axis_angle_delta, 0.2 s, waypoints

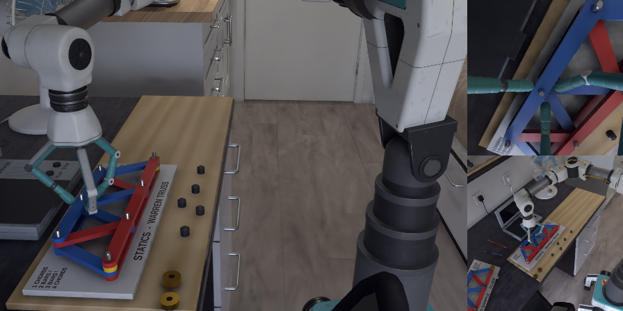R 611 -10 27, 0 0 -100, -97 23 0, 31, tips 0 -24 167, 18 11 167, -17 11 167. Base. Camera 495 778 513, -16 -88 -44, -98 19 0

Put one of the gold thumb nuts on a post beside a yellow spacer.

position: 0.0 -0.1 1.1; gripper: 3.2; thumb: 0.0 0.1 0.0; index: 0.1 0.0 0.0; middle: -0.1 0.1 0.0
base: 0.0 0.0 0.0
